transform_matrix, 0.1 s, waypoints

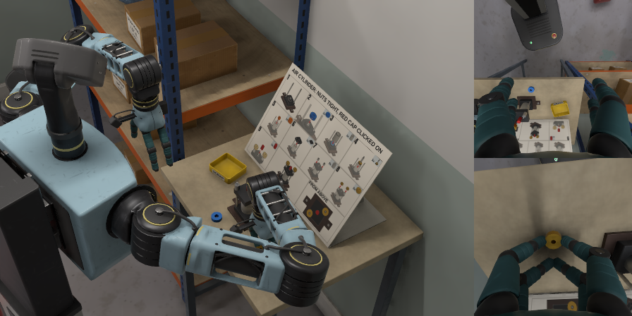R 398 -231 20, 8 -3 -100, 32 95 0, 18, tips 19 -16 131, 19 18 131, -19 6 127, -19 -5 126. L 290 67 232, 0 0 -100, 27 96 0, 112, tips 19 66 131, 19 -66 131, -19 -66 131, -19 66 131. Base. Camera -340 -859 1255, 51 51 -69, 71 -70 1
right matrix: -0.943 0.322 0.078 0.398 0.321 0.947 -0.029 -0.231 -0.083 -0.003 -0.997 0.020; gripper: 0.018; thumb: 0.019 -0.016 0.131; index: 0.019 0.018 0.131; middle: -0.019 0.006 0.127; ring: -0.019 -0.005 0.126
left matrix: -0.963 0.270 0.001 0.290 0.270 0.963 0.001 0.067 -0.001 0.001 -1.000 0.232; gripper: 0.112; thumb: 0.019 0.066 0.131; index: 0.019 -0.066 0.131; middle: -0.019 -0.066 0.131; ring: -0.019 0.066 0.131
base: 0.000 0.000 0.000

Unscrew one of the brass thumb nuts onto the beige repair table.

right matrix: -0.946 0.314 0.080 0.398 0.313 0.949 -0.028 -0.232 -0.085 -0.001 -0.996 0.020; gripper: 0.004; thumb: 0.019 -0.011 0.129; index: 0.019 0.012 0.129; middle: -0.019 0.003 0.125; ring: -0.019 -0.003 0.125
left matrix: -0.963 0.270 0.001 0.290 0.270 0.963 0.000 0.067 -0.001 0.000 -1.000 0.231
